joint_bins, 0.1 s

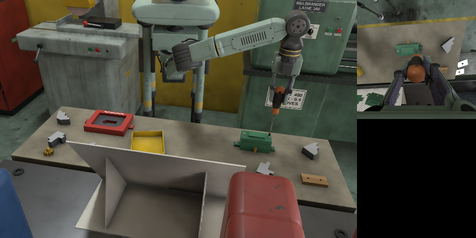R joints -2 120 -76 68 -65 112 -87, 627 360 1127, 0 0 -100, 25 97 0, 31. Torso joints 617. Base. Camera 1521 4 1594, -84 2 -54, 0 100 3

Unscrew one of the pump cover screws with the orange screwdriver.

129 131 123 128 133 125 171 46 128 128 128 128
